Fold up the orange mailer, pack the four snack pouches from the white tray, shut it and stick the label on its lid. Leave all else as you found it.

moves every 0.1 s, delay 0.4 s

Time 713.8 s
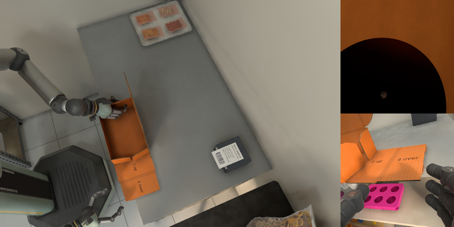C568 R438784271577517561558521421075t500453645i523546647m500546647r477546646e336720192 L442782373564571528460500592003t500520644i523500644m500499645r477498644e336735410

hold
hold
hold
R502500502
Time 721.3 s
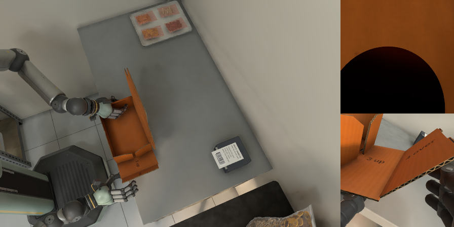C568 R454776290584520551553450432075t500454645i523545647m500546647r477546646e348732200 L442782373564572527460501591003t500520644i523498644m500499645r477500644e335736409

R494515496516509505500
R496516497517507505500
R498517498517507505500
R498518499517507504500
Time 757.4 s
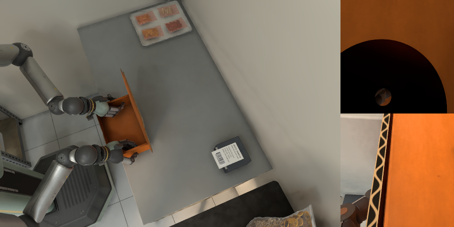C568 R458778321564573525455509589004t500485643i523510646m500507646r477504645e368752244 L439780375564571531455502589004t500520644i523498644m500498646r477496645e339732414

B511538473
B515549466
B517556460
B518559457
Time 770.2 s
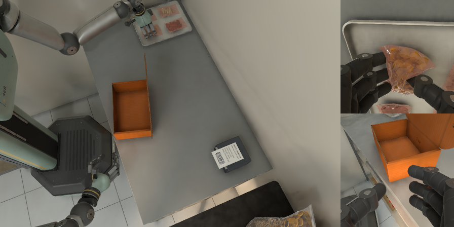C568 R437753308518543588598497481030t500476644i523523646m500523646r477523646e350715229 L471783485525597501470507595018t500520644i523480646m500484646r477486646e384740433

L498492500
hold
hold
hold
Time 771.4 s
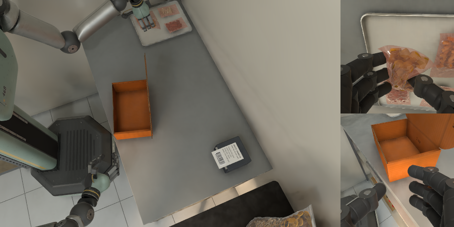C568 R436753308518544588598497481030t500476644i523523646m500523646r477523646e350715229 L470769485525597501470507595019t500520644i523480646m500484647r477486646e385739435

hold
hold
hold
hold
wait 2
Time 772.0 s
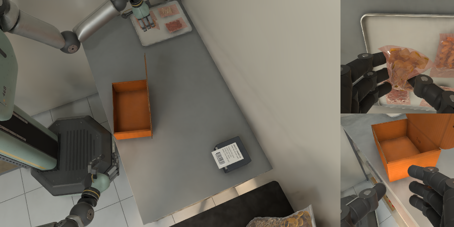C568 R436753308518543588598497481030t500476644i523523646m500523646r477523646e350715229 L470769485525597501470507595019t500520644i523480646m500484647r477486646e385739435

hold
hold
hold
hold
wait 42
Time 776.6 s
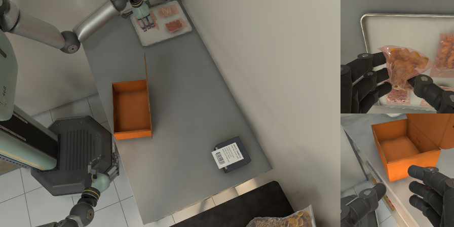C568 R436753308518543588598497481030t500476644i523523646m500523646r477523646e350715229 L470769485525597501470507595019t500520644i523480646m500484647r477486646e385739435

L491495480501502497500
L483490460501503494500
L479488451502503492500
L480488452502504492500r500501500e467516471
L480490452501504493500t500497499i500502500m500503499
L481490453501504493500r500502500
L482490453501503494500t500496499m500504499
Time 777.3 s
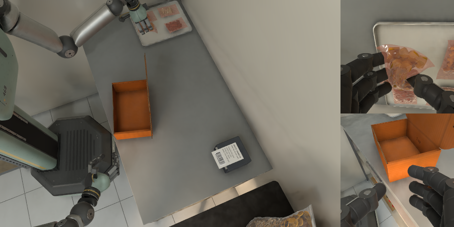C568 R437753308518544588598497481030t500476644i523523646m500523646r477523646e350715229 L467768477529596501472507596019t500520644i523480646m500484647r477486646e380743428

L483490453500503495500t500495499i500503500r500502499
L484492452499504496500m500504499
L485493451499504497500t500496499
L488494451499504498500r500501500
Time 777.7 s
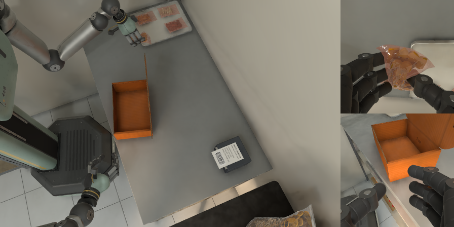C568 R436753308518543588598497481030t500476644i523523646m500523646r477523646e350715229 L459763456540592502478507597018t500520644i523480646m500484646r477487646e365749416

L490496451498504500500e483502511
L492497450497504501500
L494498450497503501500
L496499450498502502500
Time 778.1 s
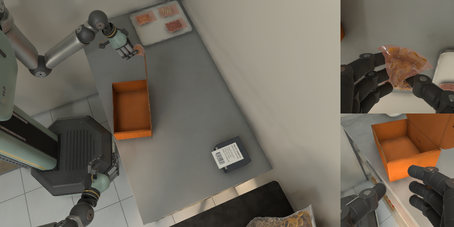C568 R436753308518543588598497481030t500476644i523523646m500523646r477523646e350715229 L452759434546589501483508598015t500519644i523481646m500486646r477488646e351752412

L499500450499502503500t500498500m500502500
L502501450499502503500i500501500
L504502450498501503500t500499500
L505502450498500504500
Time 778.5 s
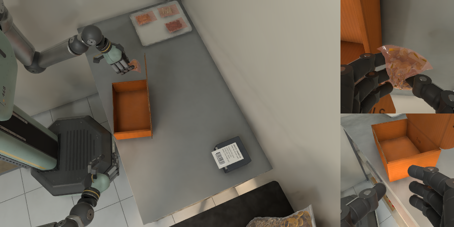C568 R436753308518543588598497481030t500476644i523523646m500523646r477523646e350715229 L449757413546589496488510599015t500519644i523482646m500486646r477488646e346752418

L505502449499500504500
L505502449499500504500t500499500
L504504451499500504500
L503511459499501504500i500501500m500501500
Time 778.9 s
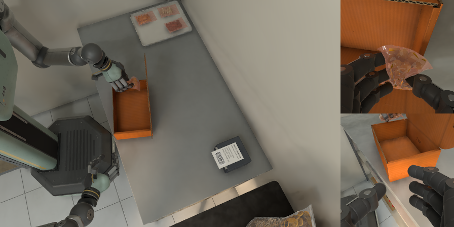C568 R436753308518543588598497481030t500476644i523523646m500523646r477523646e350715229 L450758390542591494490511599015t500519645i523482647m500486647r477488646e354751423

L502521469500501503500t500499500
L501534482501500504500
L501542494501500504500t500499500
L500540500501500503500
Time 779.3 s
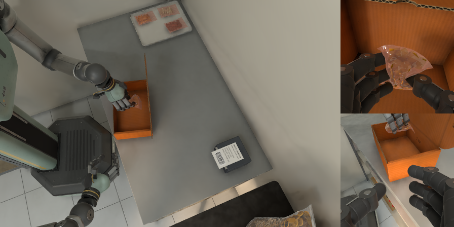C568 R436753308518543588598497481030t500476644i523523646m500523646r477523646e350715229 L453760368536593494488511599016t500519645i523482647m500486647r477488646e367749418

L499530501501500502500
L498521501
L498515501
L499508501
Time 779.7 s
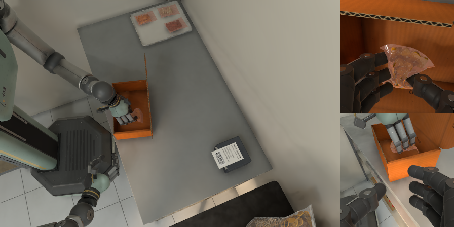C568 R436753308518543588598497481030t500476644i523523646m500523646r477523646e350715229 L454773358530595495488509599016t500520645i523482647m500486647r477488646e369748414

hold
hold
L499503502
hold
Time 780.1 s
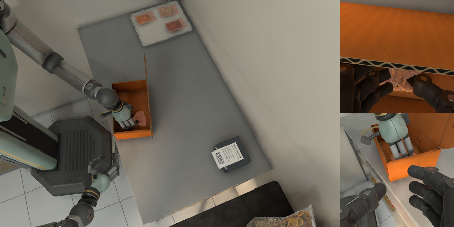C568 R436753308518543588598497481030t500476644i523523646m500523646r477523646e350715229 L454784358528596496488508599017t500520645i523482646m500486647r477488646e367749415

Li500499501
hold
hold
hold
L499499501500500500500
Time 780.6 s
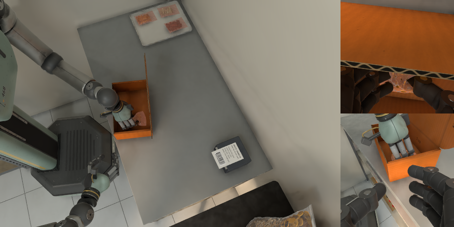C568 R436753308518543588598497481030t500476644i523523646m500523646r477523646e350715229 L454784358528596495488508599016t500520645i523482646m500486647r477488646e367749414

hold
hold
hold
L499499501
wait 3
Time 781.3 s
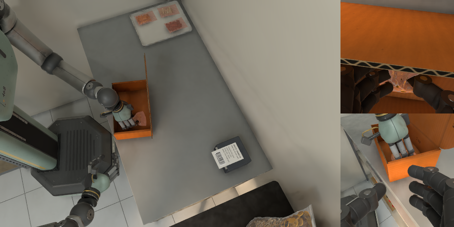C568 R436753308518543588598497481030t500476644i523523646m500523646r477523646e350715229 L454784358528596495488509599016t500520645i523482647m500486647r477488646e366749414

hold
Lt500501500i500498500m500499500r500497501
Lt500510501i500490501m500489501r500487502
Lt500519500i500483500m500478500r500477501
Lt500521500i500480500m500475500r500474500
Lt500516499i500481499m500481499r500480499
Li500490499
Li500496499
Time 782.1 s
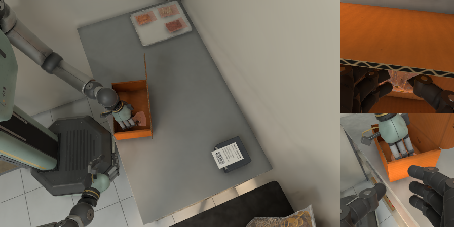C568 R436753308518543588598497481030t500476644i523523646m500523646r477523646e350715229 L454784358528596495488508599020t500522645i523479647m500484647r477486647e367749414

hold
hold
hold
hold
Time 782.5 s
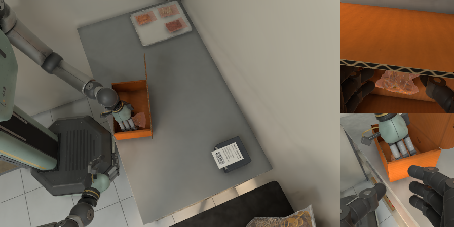C568 R436753308518543588598497481030t500476644i523523646m500523646r477523646e350715229 L454784358528596495488508599062t500541645i523459647m500460647r477461647e367749414

hold
L499493501
L499483501500500499500
L498469501500500498500
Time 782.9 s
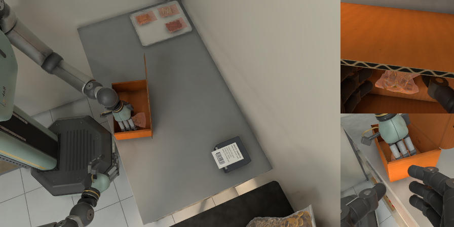C568 R436753308518543588598497481030t500476644i523523646m500523646r477523646e350715229 L454784358528596495488508599066t500542645i523459646m500459647r477459647e367749414

L497457501499500497500
L496453506498500496500t500504500i500497500m500497500r500497500
L495461515499500495500t500507500i500493500m500493500r500493500
L495472528500500495500t500509500i500492500m500491500r500491500
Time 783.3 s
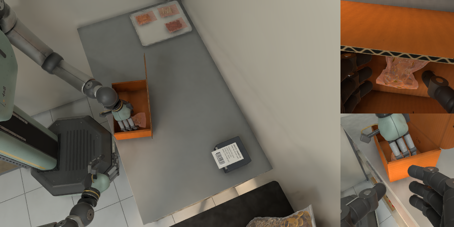C568 R436753308518543588598497481030t500476644i523523646m500523646r477523646e350715229 L454780358529596495488508599066t500542645i523459646m500459647r477459647e367749414

L495485542502500496500
L494494550503500496500
L494497553503499495500
L494497553503499495500
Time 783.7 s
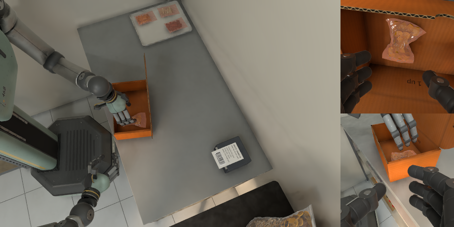C568 R436753308518543588598497481030t500476644i523523646m500523646r477523646e350715229 L452763361534594494489511599070t500545645i523457646m500457647r477457647e369748416

L494496553503499496500
L496497552503499496500
L497498552503498496500e477501511
L500499553503497496500
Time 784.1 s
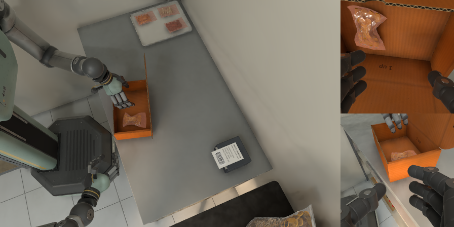C568 R436753308518543588598497481030t500476644i523523646m500523646r477523646e350715229 L450759381541591497489508599083t500551645i523451646m500450647r477450647e360750425

L503500553502496497500
L505501551501495498500
L506501551500495499500
L508502553500494500500
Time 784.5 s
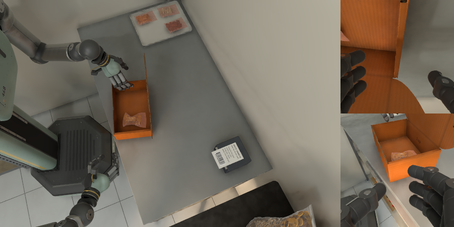C568 R436753308518543588598497481030t500476644i523523646m500523646r477523646e350715229 L449757404546589501488505599084t500551645i523451646m500450647r477450647e348751430

L508503553500494501500
L508503552500495502500
L508503552499495503500
L509504553498495503500
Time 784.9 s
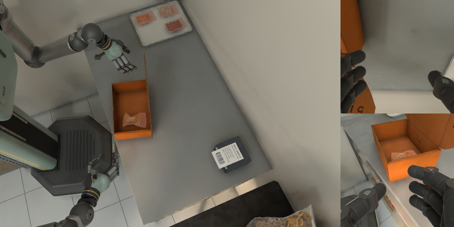C568 R436753308518543588598497481030t500476644i523523646m500523646r477523646e350715229 L450758426548587505482504598084t500551645i523451646m500450647r477450647e344752422

L509504553498495504500
L508505553498495505500
L508505553498495505500
L507505553498496505500
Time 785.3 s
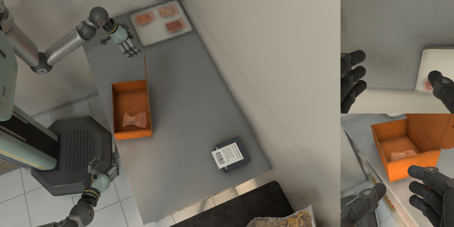C568 R436753308518543588598497481030t500476644i523523646m500523646r477523646e350715229 L454760449545589508474505597084t500551645i523451646m500450647r477450647e354751416

L507504553498496505500
L508504553498495505500
L508504552498495505500
L507505553498496505500
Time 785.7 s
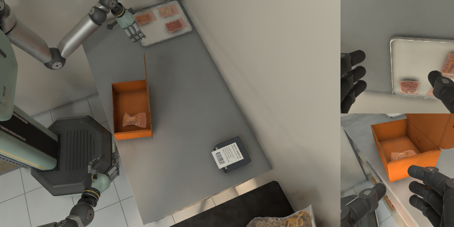C568 R436753308518543588598497481030t500476644i523523646m500523646r477523646e350715229 L457763472538592507467507594084t500551645i523451646m500450647r477450647e369748421

L507505552498496505500
L505503541499497504500
L502501520
L499499504500499500500
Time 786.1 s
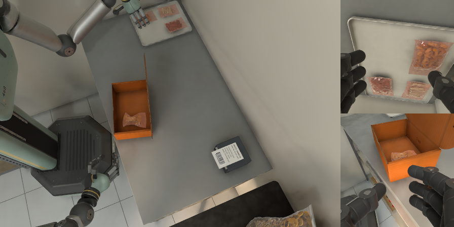C568 R436753308518543588598497481030t500476644i523523646m500523646r477523646e350715229 L461765494530595505461507592084t500551645i523451646m500450647r477450647e381741435

hold
L499499499
L500511500501501500500t500498500i500501500
L500531501500503500500m500502500r500502500
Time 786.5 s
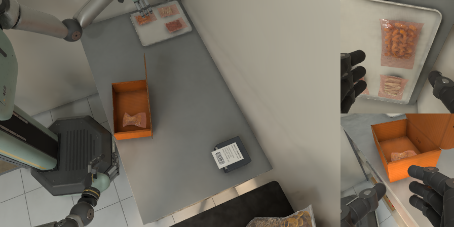C568 R436753308518544588598497481030t500476644i523523646m500523646r477523646e350715229 L463767511525597504457507590084t500551645i523451646m500450647r477450647e387734447

L499538500500504500500
L499528500
L499519500
L499516500
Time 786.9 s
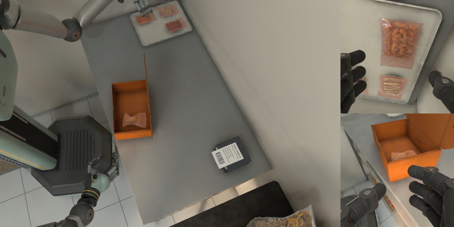C568 R436753308518543588598497481030t500476644i523523646m500523646r477523646e350715229 L463769511525597505457507590083t500551645i523451646m500450647r477450647e387734446

L499512499
L499505500
Lt500501500
hold
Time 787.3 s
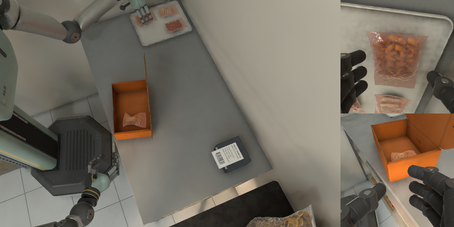C568 R436753308518544588598497481030t500476644i523523646m500523646r477523646e350715229 L463782511525597504460507591080t500550645i523451646m500452647r477452647e386735445

Lt500499500i500504500m500503500r500503500
Lt500495500i500508501m500507500r500507500
Lt500491500i500511501m500510500r500510500
Lt500489500i500512500m500511500r500512500
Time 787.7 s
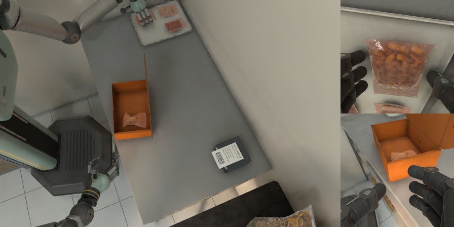C568 R436753308518543588598497481030t500476644i523523646m500523646r477523646e350715229 L463785511525597504460507592080t500549645i523451646m500452647r477452647e386736445

Li500512500m500512500r500512500
Lt500492500i500512500m500512500r500512500
Lt500491500i500512500m500512500r500512500
Lt500489500i500512500m500512500r500512500
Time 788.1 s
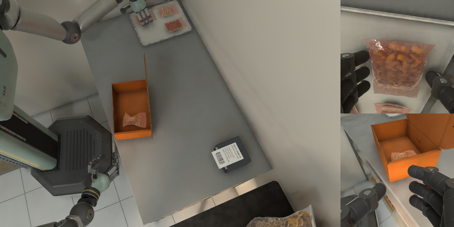C568 R436753308518544588598497481030t500476644i523523646m500523646r477523646e350715229 L463785511525597504460507591072t500546645i523457647m500457647r477457647e385736445

Lt500488500i500513500m500513500r500512500
Lt500488500i500511500m500508500r500505500
Lt500487500i500506500m500507500r500505500
Lt500494499i500502499m500503499r500501500
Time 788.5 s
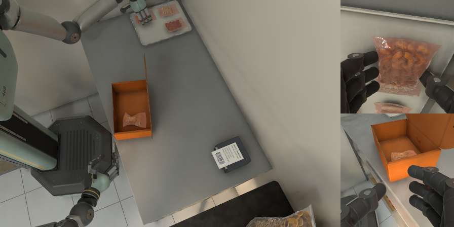C568 R436753308518543588598497481030t500476644i523523646m500523646r477523646e350715229 L463785511525597504460507591051t500538645i523469647m500469647r477470647e386736445

Lt500495498i500505498m500506498r500505499
Lt500493497i500508498m500508498r500507499
hold
hold
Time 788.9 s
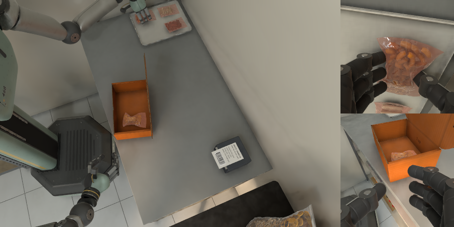C568 R436753308518543588598497481030t500476644i523523646m500523646r477523646e350715229 L463784511525597503460507591032t500528646i523478648m500478648r477480647e386736445

hold
hold
Lt500496499m500503499
Lm500503499
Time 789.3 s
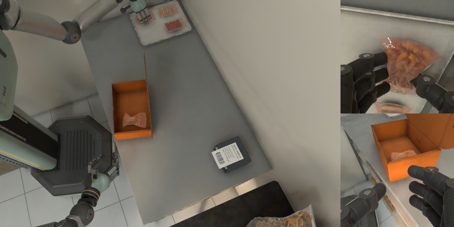C568 R436753308518543588598497481030t500476644i523523646m500523646r477523646e350715229 L463785511525597503460507591023t500523644i523482646m500483647r477485646e386736445

hold
hold
hold
Li500503500r500501500
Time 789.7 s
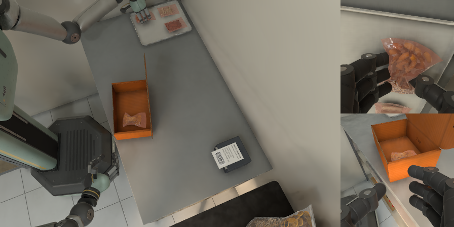C568 R436753308518543588598497481030t500476644i523523646m500523646r477523646e350715229 L463785511525597504460507591020t500521644i523484646m500484646r477487646e386736445

hold
Lm500503499
Lt500496499r500502499
hold
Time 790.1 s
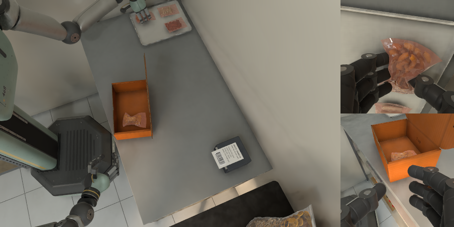C568 R436753308518543588598497481030t500476644i523523646m500523646r477523646e350715229 L463785511525597504460507591018t500521644i523484646m500485646r477487646e386736445

Li500503499
Lr500501500
L499498500
L499494500
L499488500t500498500m500503500
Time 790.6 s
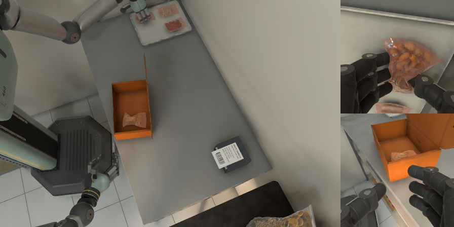C568 R436753308518543588598497481030t500476644i523523646m500523646r477523646e350715229 L463785511525597504460507591017t500520644i523484646m500485646r477488646e386736445

L498481500t500500501i500501500m500502500r500499500
L497474500
L496465500
L496470499i500502500
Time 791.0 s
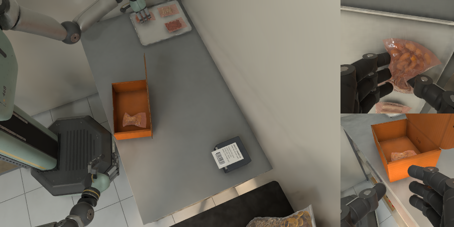C568 R436753308518544588598497481030t500476644i523523646m500523646r477523646e350715229 L463784511525597504460507591017t500520644i523485646m500485646r477488646e386736445

L498485500
L499497500t500498499r500501500
hold
hold
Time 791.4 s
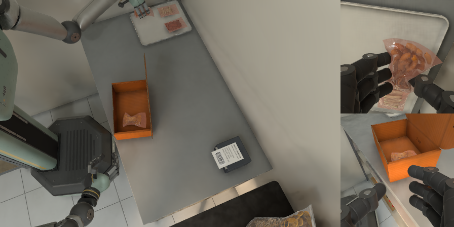C568 R436753308518544588598497481030t500476644i523523646m500523646r477523646e350715229 L462773511525597504460507592018t500521645i523485646m500486646r477488646e386735445

hold
Lm500502500
hold
hold
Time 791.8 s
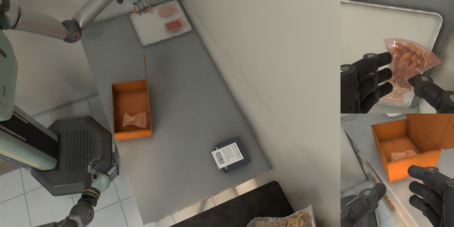C568 R436753308518544588598497481030t500476644i523523646m500523646r477523646e350715229 L462769511525597504460507592018t500521645i523486647m500486646r477488646e387735446

hold
hold
Lt500499500
Lr500499501
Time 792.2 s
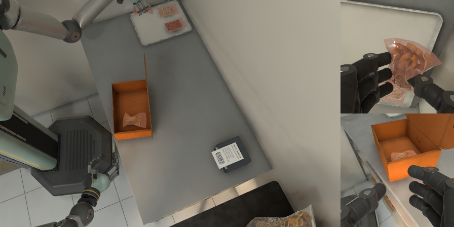C568 R436753308518544588598497481030t500476644i523523646m500523646r477523646e350715229 L462769511525597504460507592017t500521644i523486647m500486647r477488646e387735446

Li500501500
Lt500499500
hold
Lt500499500
hold
